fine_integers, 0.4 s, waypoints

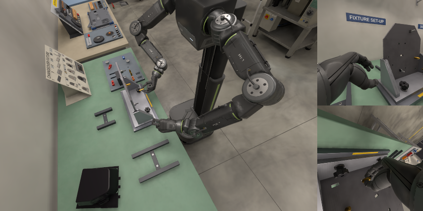R 443 25 977, 99 -6 -12, -2 83 -56, 4, tips 12 30 104, 20 47 105, 5 46 105, -8 36 47, -18 35 43. L 447 315 1032, 30 -73 -61, -89 2 -46, 30, tips 12 -18 104, 20 -61 106, 5 -61 106, -8 -34 55, -18 -33 50. Base. Camera 518 687 1701, -13 -56 -82, -92 37 -11
44344,2532,97734,-4602,16556,-4945,388,1245,2976,10383,1984,4662,10537,545,4587,10478,-823,3554,4706,-1834,3504,4274,44696,31453,103152,16300,-20545,12382,3029,1230,-1770,10419,1968,-6064,10562,531,-6055,10557,-803,-3374,5549,-1765,-3251,5009,0,0,0

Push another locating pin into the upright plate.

48930,5850,96534,-5844,15182,-5048,0,1311,4180,9980,1857,3964,10256,484,4096,10234,-833,3525,4725,-1806,3507,4269,44704,31419,103156,16289,-20551,12385,3126,1235,-1740,10360,1966,-6061,10564,527,-6147,10487,-807,-3380,5392,-1748,-3251,5018,15,-38,2
